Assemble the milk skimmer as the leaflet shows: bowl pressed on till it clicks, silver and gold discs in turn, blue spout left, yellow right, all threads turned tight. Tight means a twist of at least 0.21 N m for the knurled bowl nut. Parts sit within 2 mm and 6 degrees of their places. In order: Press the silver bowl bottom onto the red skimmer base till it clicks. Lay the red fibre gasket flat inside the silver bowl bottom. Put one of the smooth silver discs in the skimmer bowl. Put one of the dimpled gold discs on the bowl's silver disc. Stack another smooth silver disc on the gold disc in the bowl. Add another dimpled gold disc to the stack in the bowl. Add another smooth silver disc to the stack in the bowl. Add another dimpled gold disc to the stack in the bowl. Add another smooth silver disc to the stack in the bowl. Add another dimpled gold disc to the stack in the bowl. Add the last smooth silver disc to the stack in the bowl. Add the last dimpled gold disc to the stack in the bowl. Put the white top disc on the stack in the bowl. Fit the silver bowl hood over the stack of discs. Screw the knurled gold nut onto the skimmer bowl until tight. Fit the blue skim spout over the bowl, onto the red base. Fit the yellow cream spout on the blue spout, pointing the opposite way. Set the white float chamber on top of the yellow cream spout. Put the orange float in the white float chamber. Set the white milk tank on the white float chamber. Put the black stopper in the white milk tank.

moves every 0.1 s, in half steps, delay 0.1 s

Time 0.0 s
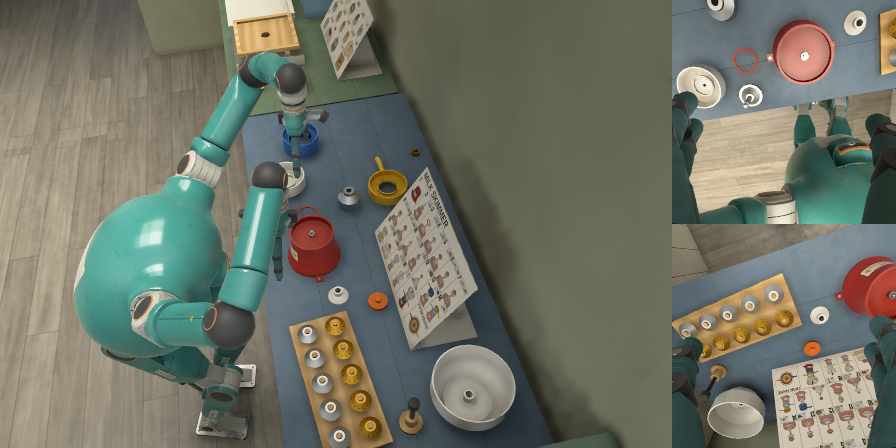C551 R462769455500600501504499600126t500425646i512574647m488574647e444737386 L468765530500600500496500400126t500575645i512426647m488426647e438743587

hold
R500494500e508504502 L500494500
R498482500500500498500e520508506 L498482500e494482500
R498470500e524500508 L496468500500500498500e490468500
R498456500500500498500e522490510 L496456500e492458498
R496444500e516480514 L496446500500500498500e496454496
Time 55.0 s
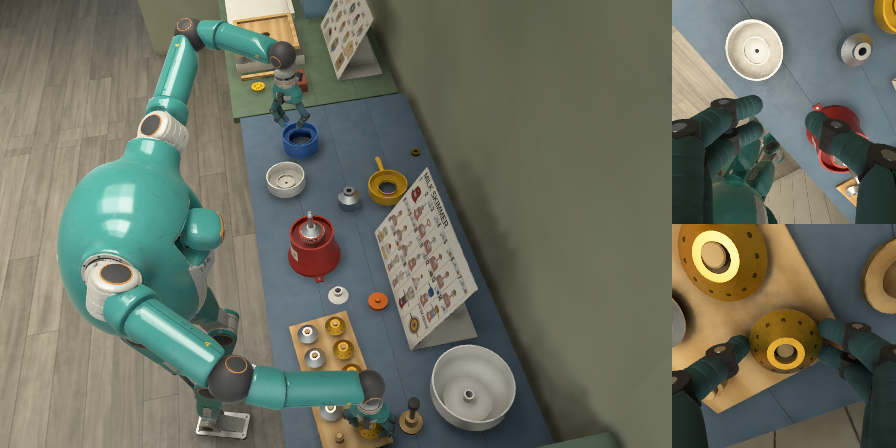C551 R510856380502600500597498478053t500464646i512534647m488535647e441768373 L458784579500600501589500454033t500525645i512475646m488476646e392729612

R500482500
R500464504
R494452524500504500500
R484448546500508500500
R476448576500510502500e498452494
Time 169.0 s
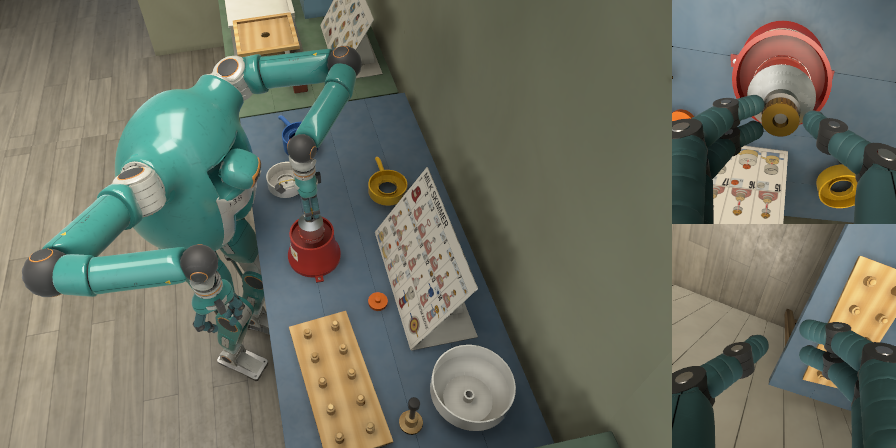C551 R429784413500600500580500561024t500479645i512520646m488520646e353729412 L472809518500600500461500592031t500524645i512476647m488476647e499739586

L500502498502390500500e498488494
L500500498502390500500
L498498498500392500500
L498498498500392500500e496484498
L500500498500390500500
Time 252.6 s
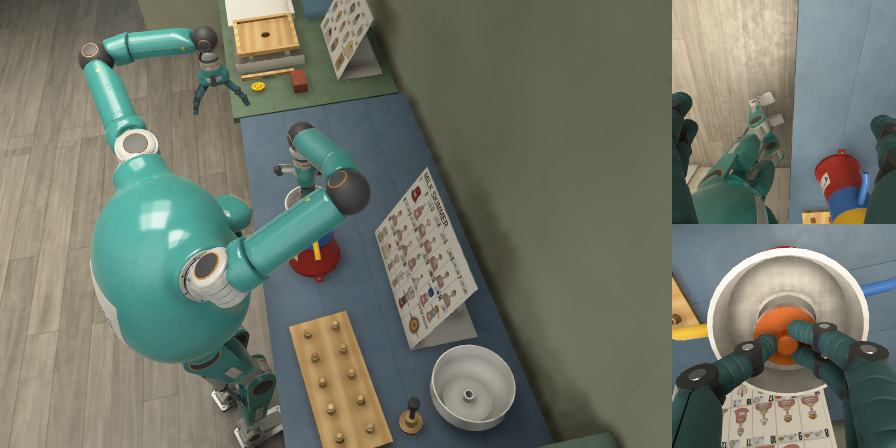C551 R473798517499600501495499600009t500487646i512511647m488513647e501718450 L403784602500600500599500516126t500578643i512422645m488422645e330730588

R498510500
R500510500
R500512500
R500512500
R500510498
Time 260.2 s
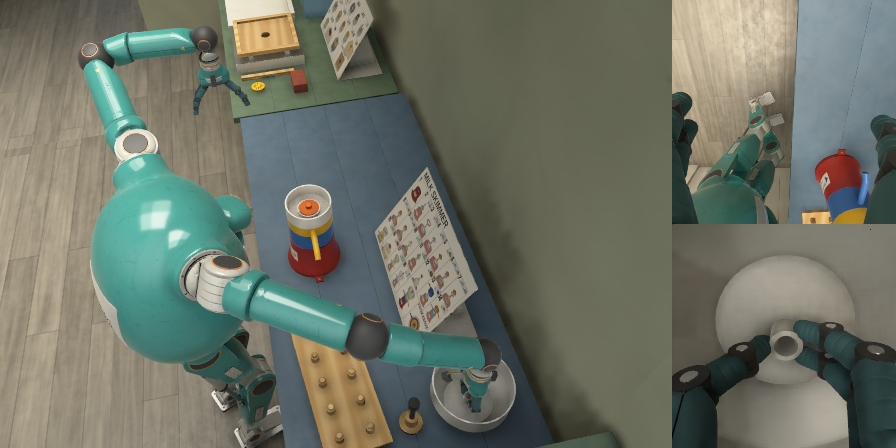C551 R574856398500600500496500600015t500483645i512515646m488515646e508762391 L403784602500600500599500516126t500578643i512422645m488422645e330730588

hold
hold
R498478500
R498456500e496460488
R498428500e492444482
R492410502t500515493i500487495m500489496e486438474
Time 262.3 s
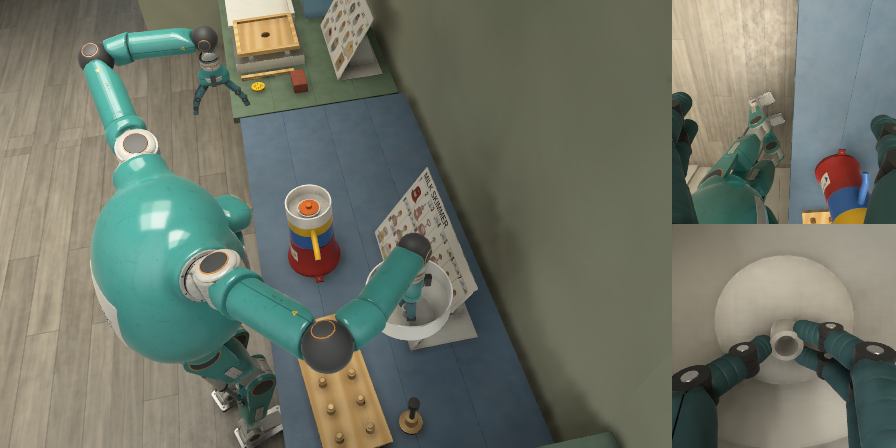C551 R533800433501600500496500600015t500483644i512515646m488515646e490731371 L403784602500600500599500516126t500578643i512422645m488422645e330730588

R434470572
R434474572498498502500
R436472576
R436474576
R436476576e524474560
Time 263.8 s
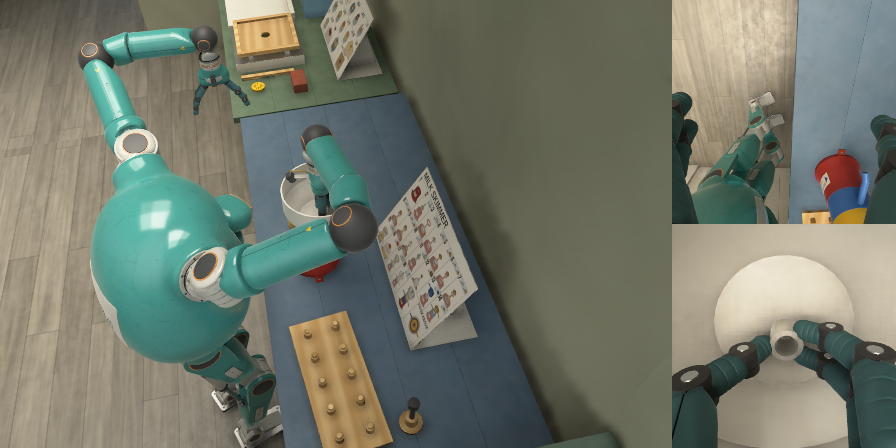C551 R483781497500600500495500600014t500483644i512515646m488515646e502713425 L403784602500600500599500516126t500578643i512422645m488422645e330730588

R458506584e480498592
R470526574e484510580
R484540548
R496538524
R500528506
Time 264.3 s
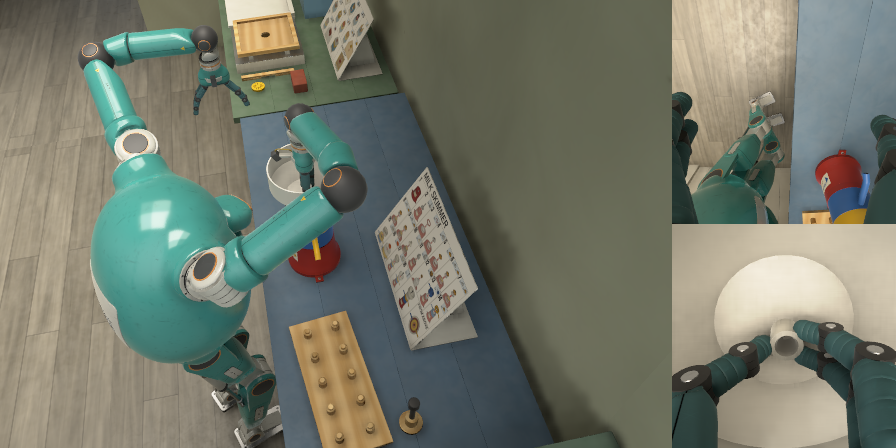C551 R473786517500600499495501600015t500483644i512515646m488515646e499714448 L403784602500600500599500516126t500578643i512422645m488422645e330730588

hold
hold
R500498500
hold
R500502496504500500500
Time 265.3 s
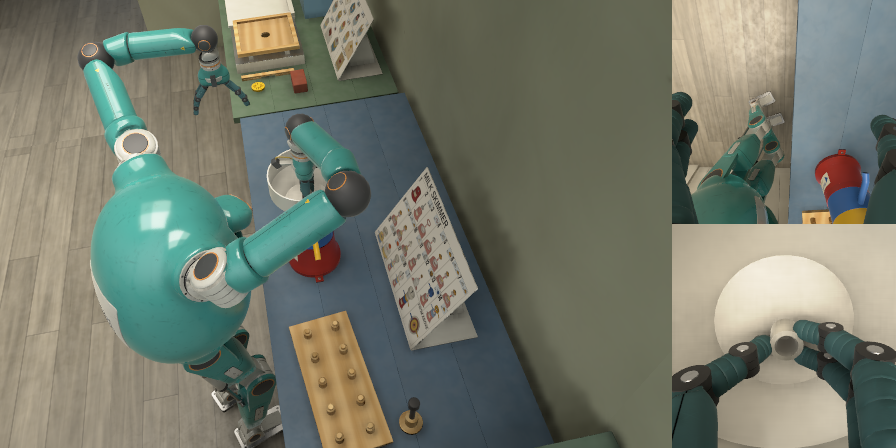C551 R472791517499600504495496600015t500483644i512515646m488515646e500716447 L403784602500600500599500516126t500578643i512422645m488422645e330730588

R500510500
R500508500
R500504500
hold
hold
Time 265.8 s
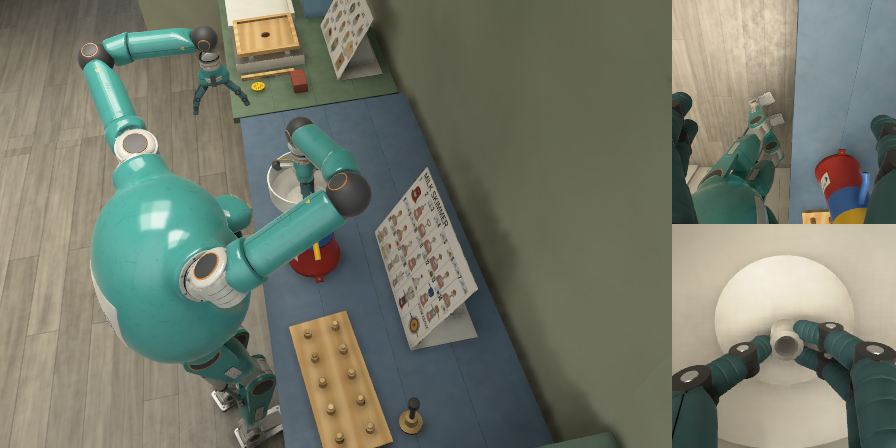C551 R472793518500600503495497600014t500483644i512515646m488515646e501718448 L403784602500600500599500516126t500578643i512422645m488422645e330730588

R500504500t500510496i500491497m500492497
R500502500t500501500i500500501m500499500
Rt500499500i500502500m500501500
Rt500498500i500503500m500503500
Rt500497500i500504500m500504500
R500498498t500494500i500507500m500506500
R500478500t500494500m500507500
R500456500t500497501m500504501
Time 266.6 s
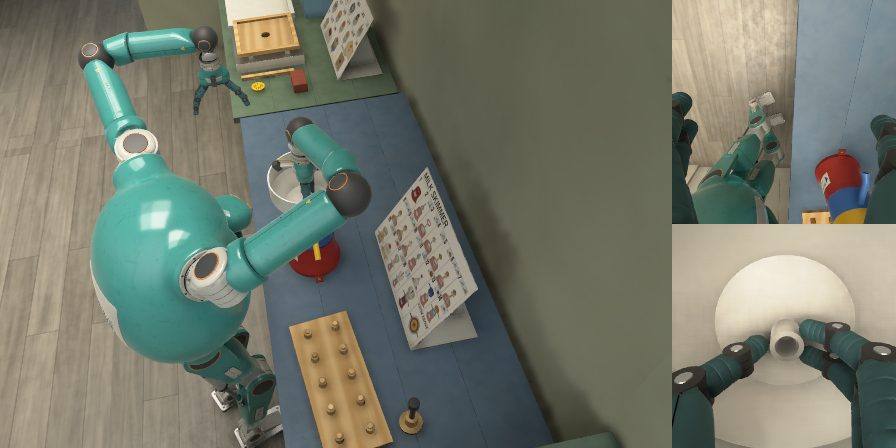C551 R472793517499600503495497600026t500477645i512521647m488520646e501718448 L403785602500600500599500516126t500578643i512422645m488422645e330730588

R500442500e488472490
R500438500e486468490
R500434500e486472490
R500432500t500497500i500502500m500502500e486474490
R500430500
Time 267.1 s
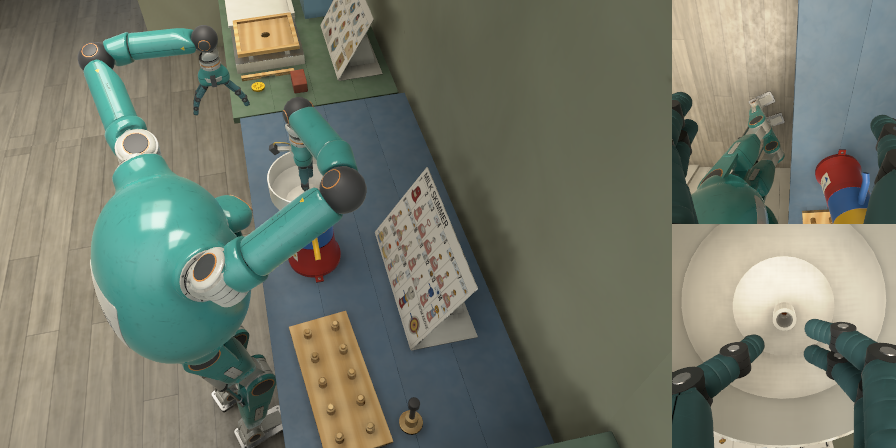C551 R472777517500600503495497600031t500476646i512524647m488524647e498711445 L403784602500600500599500516126t500578643i512422645m488422645e330731588

R502432494
R516434468
R532444438
R544478410498500500500e516498406
R550510396e518510394
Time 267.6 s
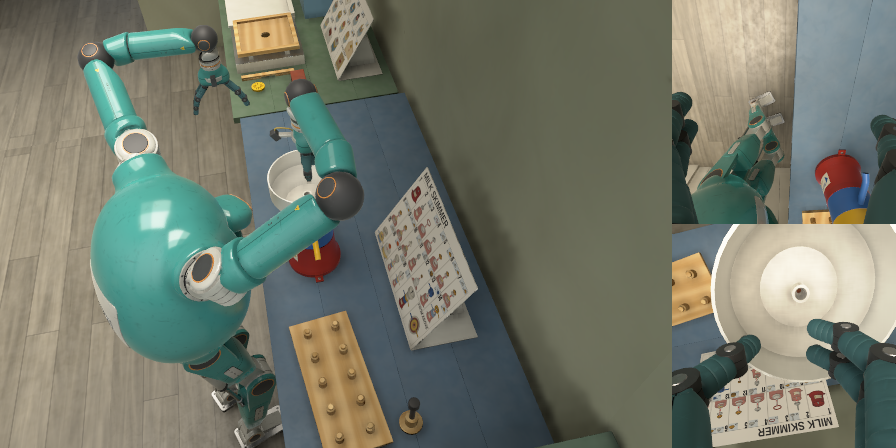C551 R477760508499600504496496600036t500473646i512526647m488526647e497706436 L403785602500600500599500516126t500578643i512422645m488422645e330730588

R552532392e518524386
R552540394
R550542394
R550544394
R550546396
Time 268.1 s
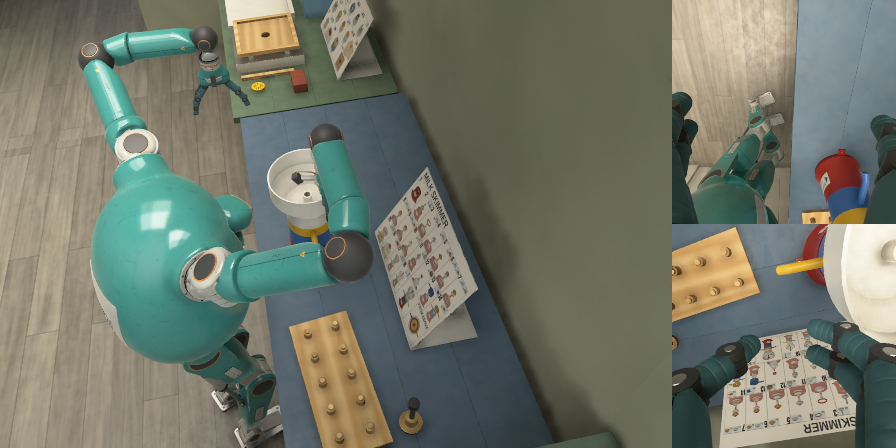C551 R491769479499600503495497600036t500473646i512526647m488526647e500713405 L403784602500600500599500516126t500578643i512422645m488422645e330730588

R550548398498500500500
R550548398e466536404
R550550398e458534408
R548548400498500500500
R548550398
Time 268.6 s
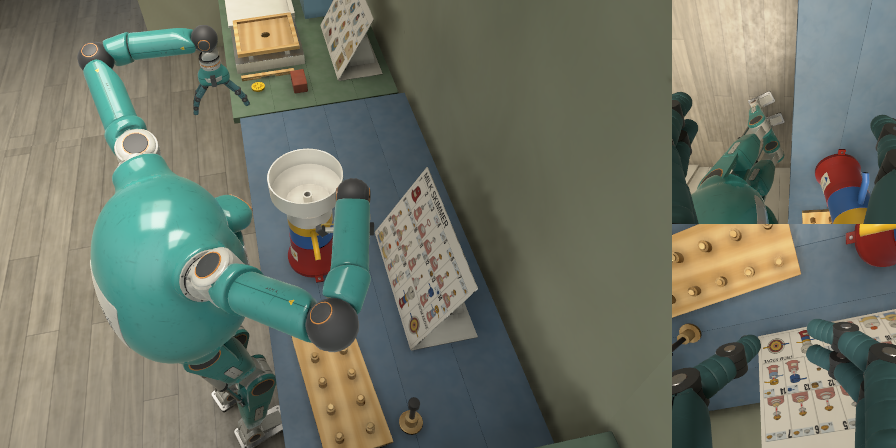C551 R505782450499600502496498600036t500473646i512526647m488526647e493724377 L403784602500600500599500516126t500578643i512422645m488422645e330730588

R550552398
R550550400
R550550400
R550550400
R550552400
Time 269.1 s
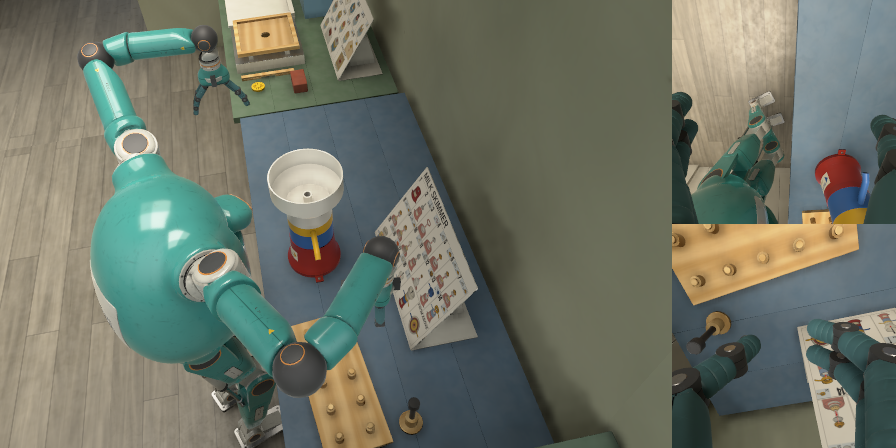C551 R518796422499600501496498600036t500473646i512526647m488526647e478731360 L403784602500600500599500516126t500578643i512422645m488422645e330730588

R550554400e468514476
R550554400498500498500
R550554404
R546554410
R540552420
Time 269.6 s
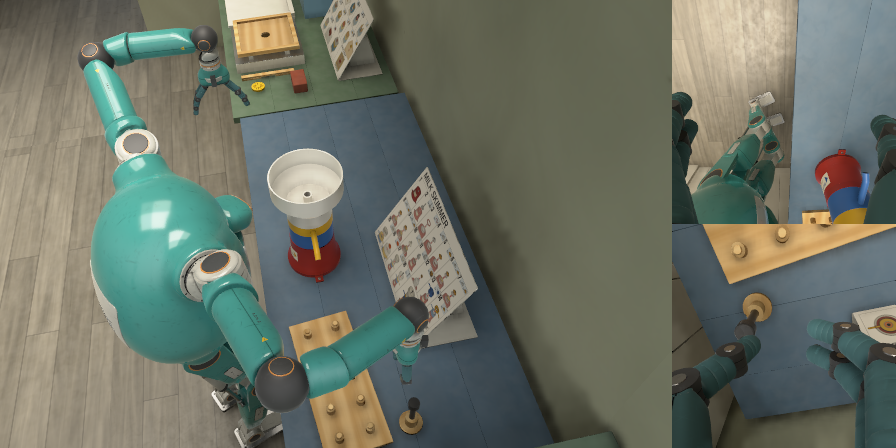C551 R531811395499600500495500600036t500473646i512526647m488526647e471734354 L403784602500600500599500516126t500578643i512422645m488422645e330730588

R528548444
R516540468
R506524486
R502508496
hold
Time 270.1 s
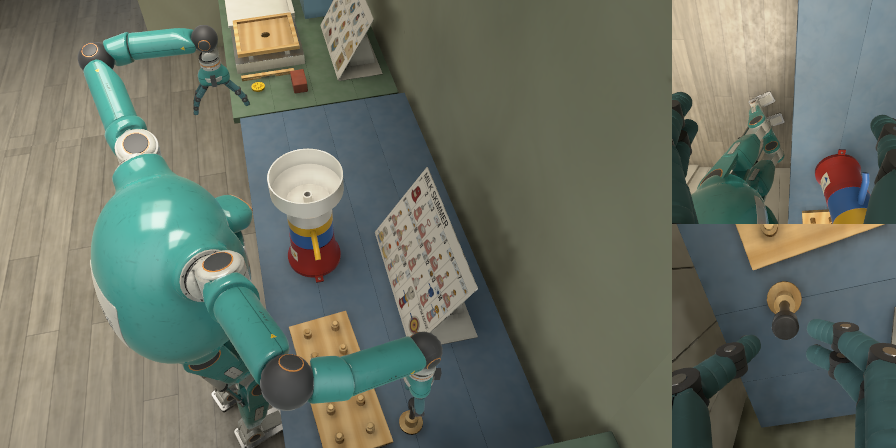C551 R537821383499600500495500600036t500473646i512526647m488526647e473734356 L403784602500600500599500516126t500578643i512422645m488422645e330730588

hold
R502516500
R502530500
R502536500500502500500
R502536500
R502534498
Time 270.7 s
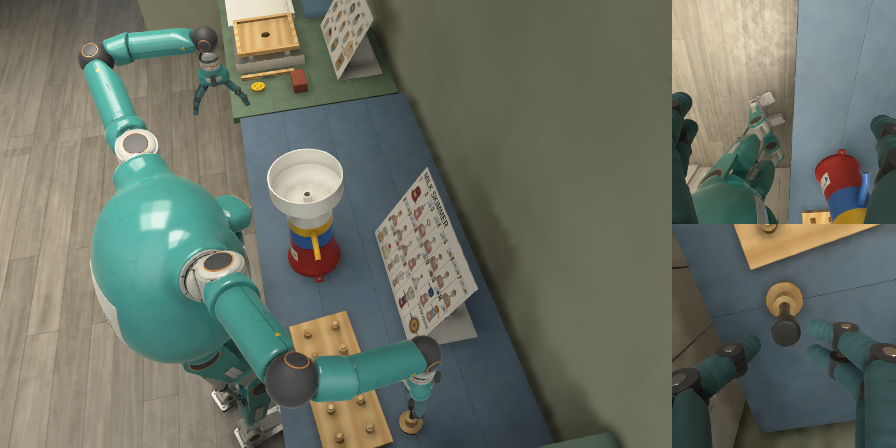C551 R537826384500600500496500600036t500473646i512526647m488526647e475734357 L403784602500600500599500516126t500578643i512422645m488422645e330730588

R500528500t500505500i500495500m500495500
R500518500t500506500m500494500
Ri500495500m500494500
R500502500t500506500i500495500m500494500
Rt500506500i500495500m500494500
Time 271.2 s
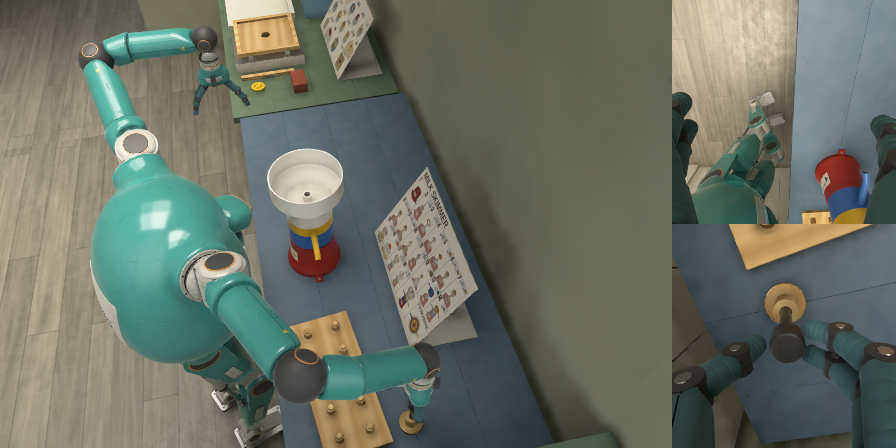C551 R537833383500600500496500600026t500478646i512522647m488521647e478735359 L403784602500600500599500516126t500578643i512422645m488422645e330730588

Rt500506500i500495500m500494500
Rt500502499i500498499m500498499
Rt500505498i500496498m500496498
Rt500508496i500494497m500494497
Rt500510496i500493498m500493497
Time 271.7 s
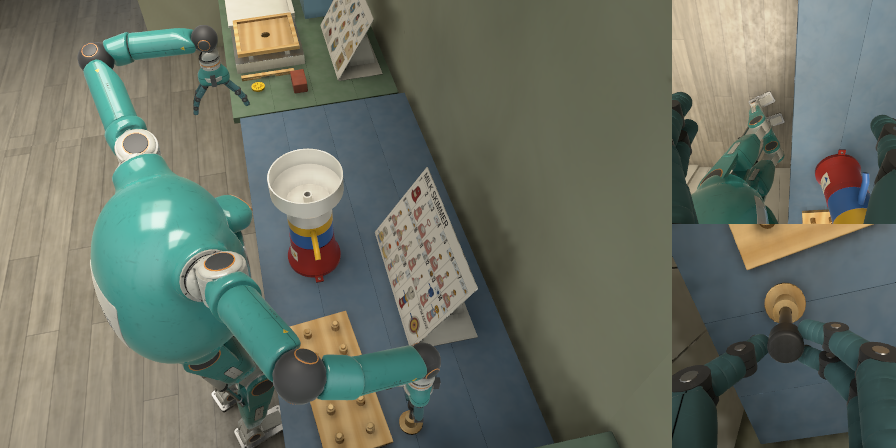C551 R537833383500600500496500600020t500481646i512519647m488517647e478735359 L403784602500600500599500516126t500578643i512422645m488422645e330730588

hold
R500490500i500493498
R500472500
R500458502
R500452500
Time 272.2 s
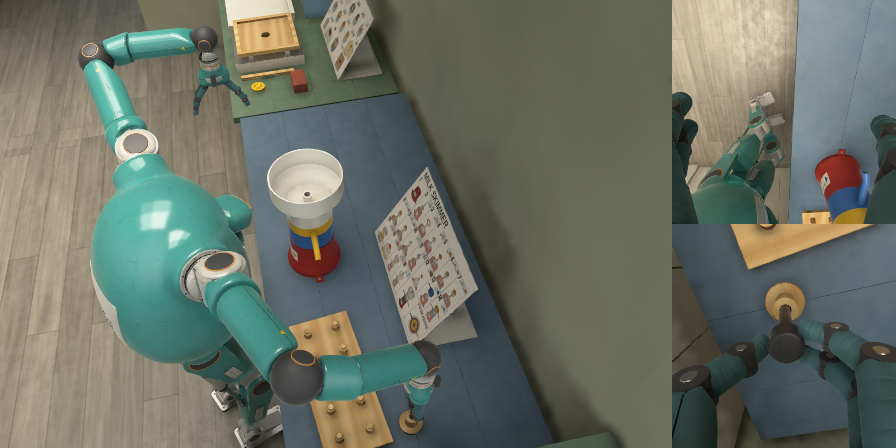C551 R537830383500600500496500600019t500482645i512519647m488517646e477735358 L403784602500600500599500516126t500578643i512422645m488422645e330730588

R500448500
R498442500
R494430512e476506484
R486414528500498500500e478506486
R476406552
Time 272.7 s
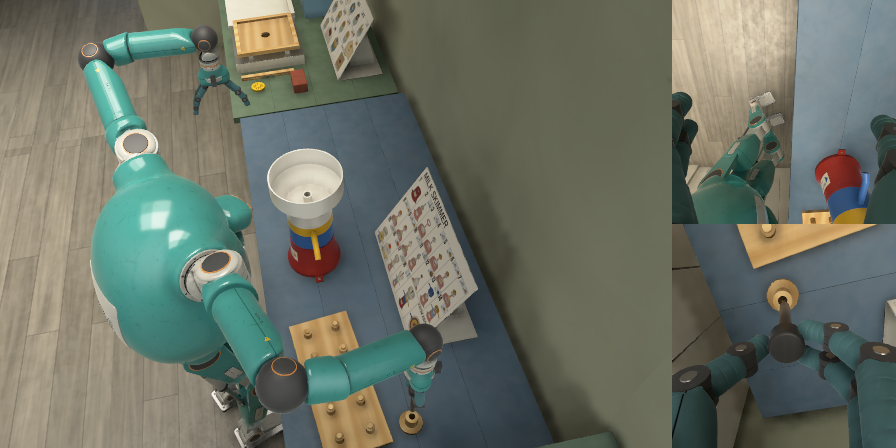C551 R536812385500600500496500600019t500482645i512519647m488517646e471734354 L403784602500600500599500516126t500578643i512422645m488422645e330730588

R464412570498500500500
R458418584
R456426590
R454432594500500502500
R454434596
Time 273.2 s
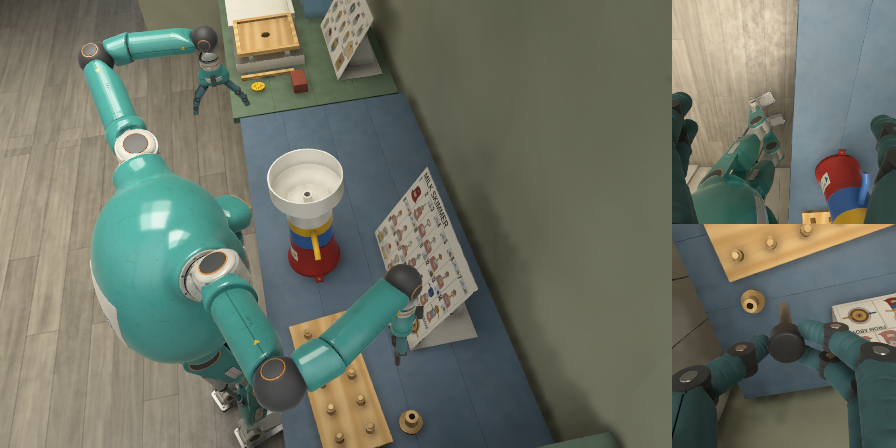C551 R526789406501600500496500600019t500482645i512519647m488517646e470733354 L403784602500600500599500516126t500578643i512422645m488422645e330730588

R452436598
R452438598500500502500
R452440598
R454440598
R452440598e550464570
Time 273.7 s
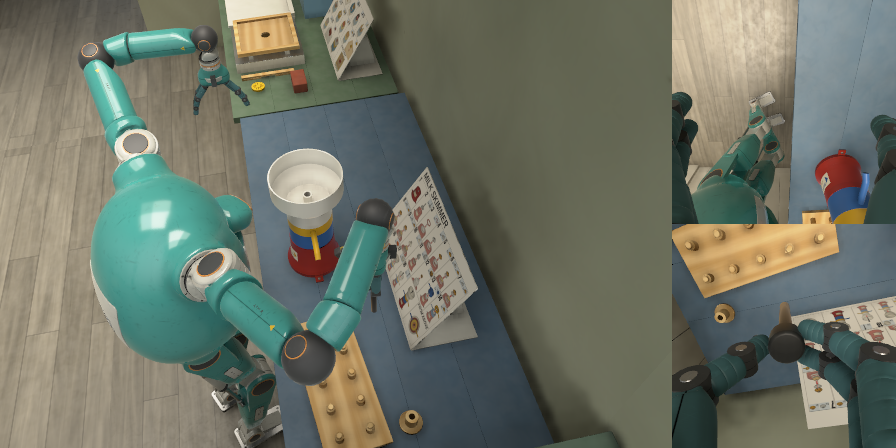C551 R513772434501600500496500600019t500482645i512519647m488517646e482729364 L403784602500600500599500516126t500578643i512422645m488422645e330730588

R452442600e544454576
R452442600500500500500
R452444600
R452444600
R452444602
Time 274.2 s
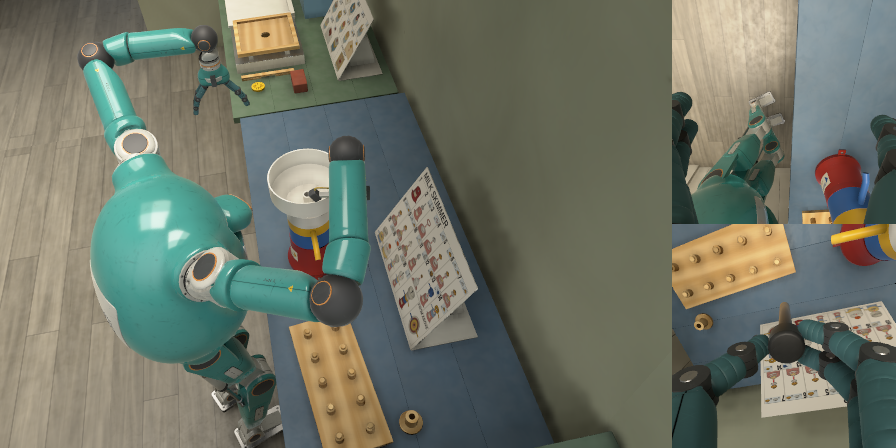C551 R500756461501600499496501600019t500482645i512519647m488517646e495717386 L403784602500600500599500516126t500578643i512422645m488422645e330730588

R452446602e508450604
R452446602e496448606
R450448604
R450452604
R450454606
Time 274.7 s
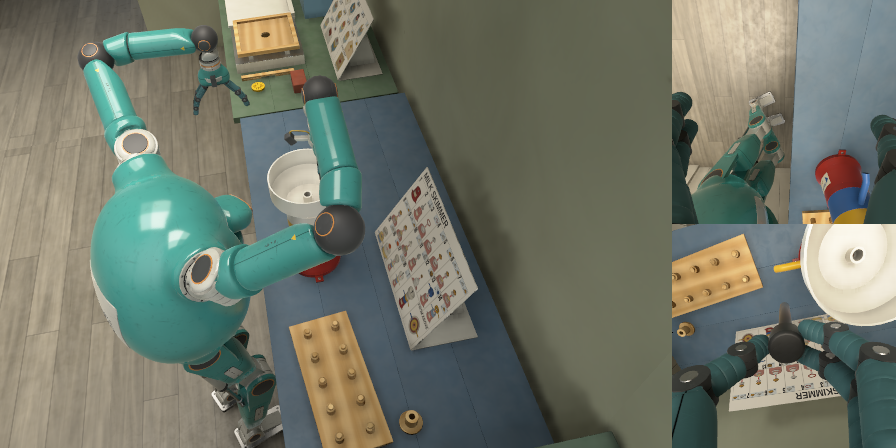C551 R487741489500600499496501600019t500482645i512519647m488517646e497704415 L403785602500600500599500516126t500578643i512422645m488422645e330730588

R450460608e464468612
R452484602e464480600
R456520590e474496584
R470550562e492512554
R488570528e510520522
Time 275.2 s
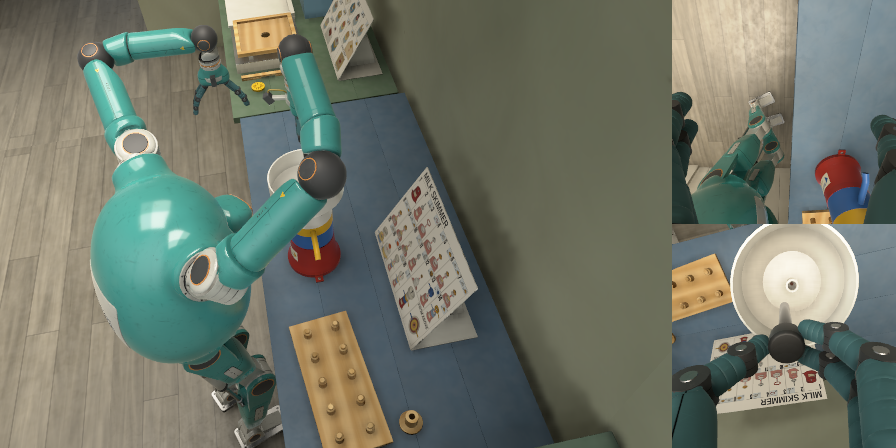C551 R474739516500600499496501600019t500482645i512519647m488517646e489698443 L403785602500600500599500516126t500578643i512422645m488422645e330730588

R498570506
R502570498
R500564498
R500558500
R500540500
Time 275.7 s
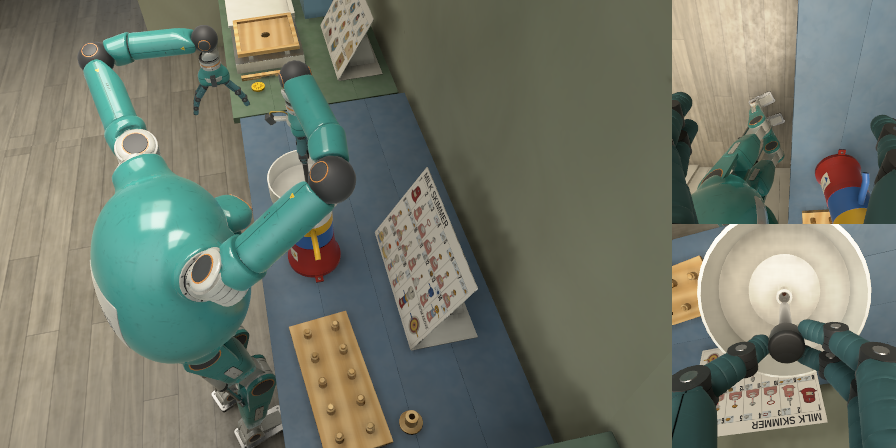C551 R473757518500600500496500600019t500482645i512519647m488517646e493704446 L403784602500600500599500516126t500578643i512422645m488422645e330730588

R500518498
R500504498
hold
hold
R498502500500500504500
R496504498502500506500
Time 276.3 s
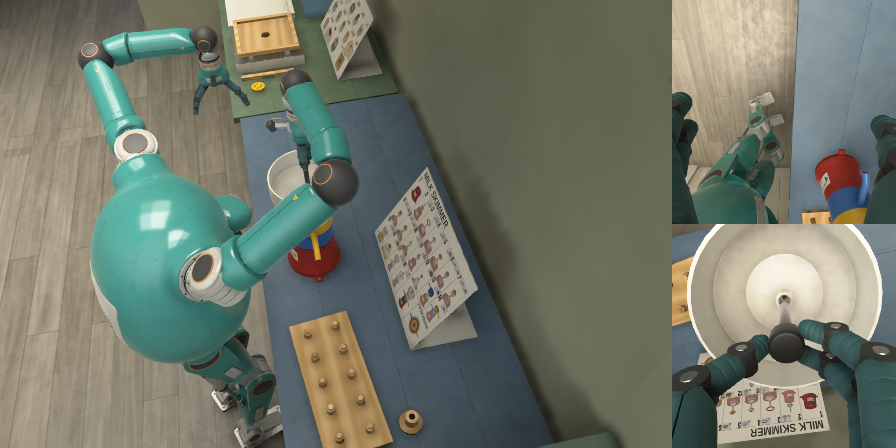C551 R473761518500600500496500600019t500482645i512519647m488517646e495707446 L403784602500600500599500516126t500578643i512422645m488422645e330730588

hold
hold
hold
hold
R500504500
R500510500e498496500
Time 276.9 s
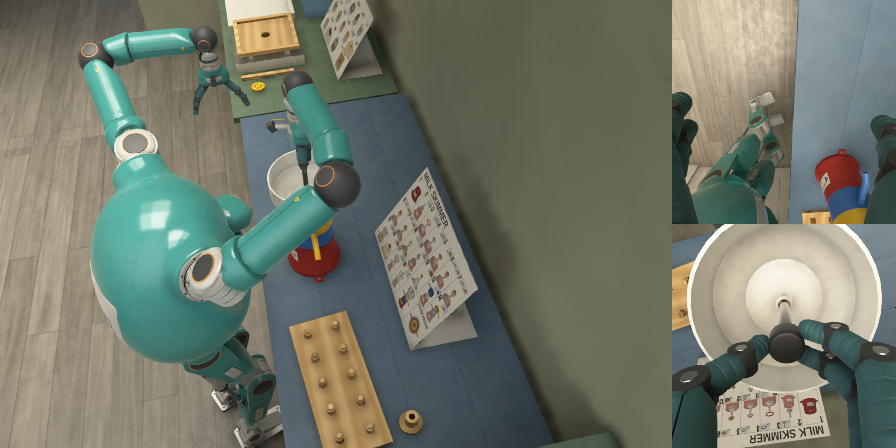C551 R472761518498600501496499600019t500482645i512519647m488517646e495707445 L403784602500600500599500516126t500578643i512422645m488422645e330730588

R500512500
R500510500
R500508498
R500510498
R500510500i500492497m500494498
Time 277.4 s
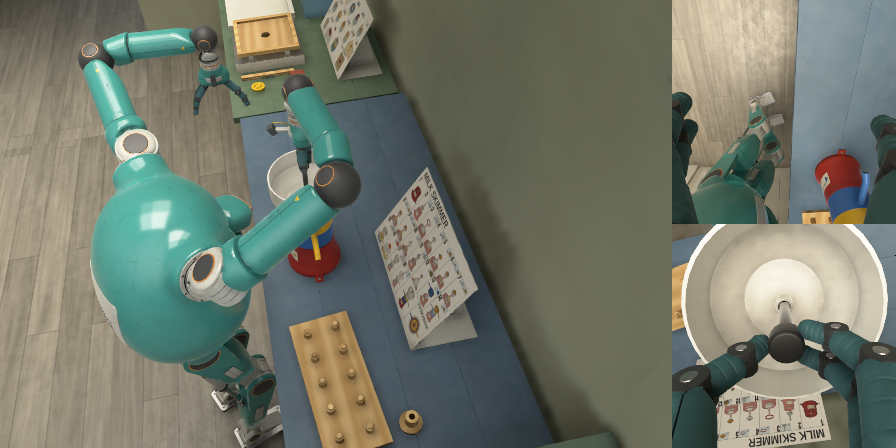C551 R472764518498600501496499600019t500482645i512519647m488517646e496707445 L403784602500600500599500516126t500578643i512422645m488422645e330730588

R500512500
R500512500
R500510500
R500510500
R498510500
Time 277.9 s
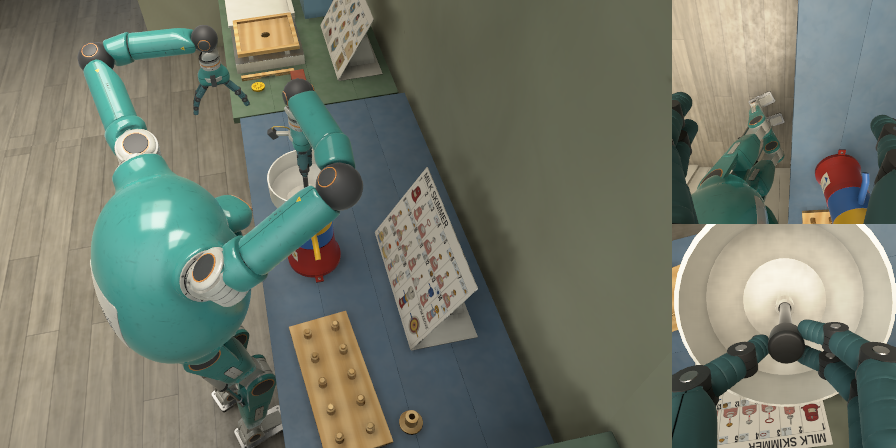C551 R472767518498600501496499600019t500482645i512519646m488517646e496709445 L403784602500600500599500516126t500578643i512422645m488422645e330730588

R500510500
R500510500
R500512500
R500510500
R500506500
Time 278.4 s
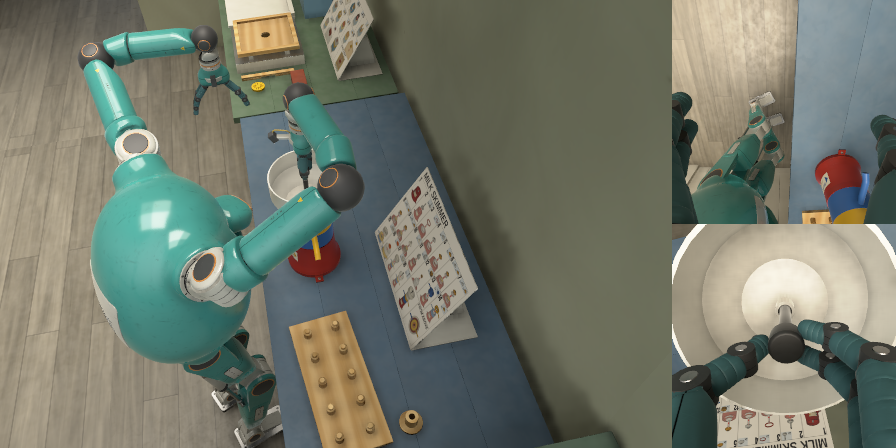C551 R472770518498600501496499600019t500482645i512519646m488517646e497710445 L403784602500600500599500516126t500578643i512422645m488422645e330730588

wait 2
R500502500t500504499i500496499m500497500
R500500500t500499500i500499500m500500501
Rt500498500i500501500m500502500
R500498500t500497500i500503500m500503500
R500482500t500497500i500504500m500504499
R502462498t500495500i500506500m500507500
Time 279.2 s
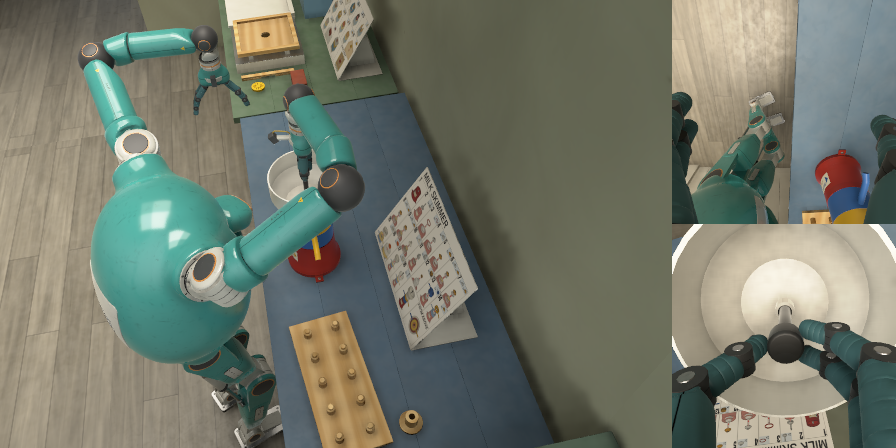C551 R472770518498600501496499600023t500479645i512520646m488518647e497710445 L403785602500600500599500516126t500578643i512422645m488422645e330730588

R508448484i500504500
R518444466t500497500e496478462
R536452438e506484434
R548466414t500499500e514496410
R556476402e516506400
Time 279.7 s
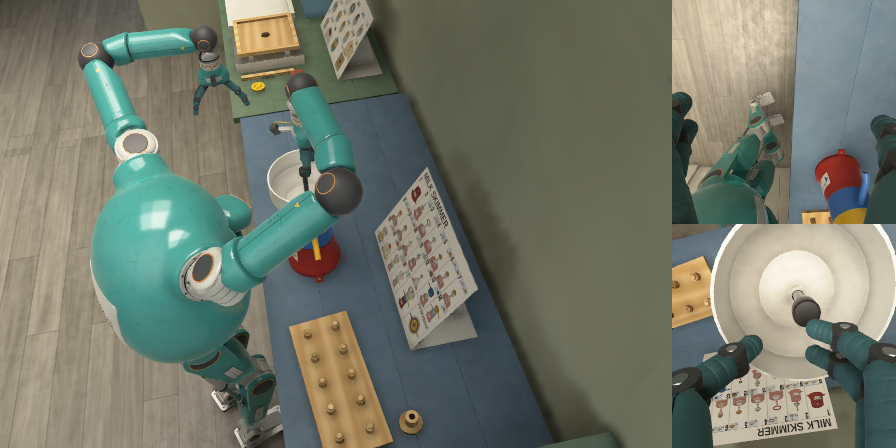C551 R477758510498600501496499600034t500474646i512525646m488525647e497706436 L403784602500600500599500516126t500578643i512422645m488422645e330730588

R556478400e510510398
R552492406e508518408
R546496418e500516418
R532514444
R516522470
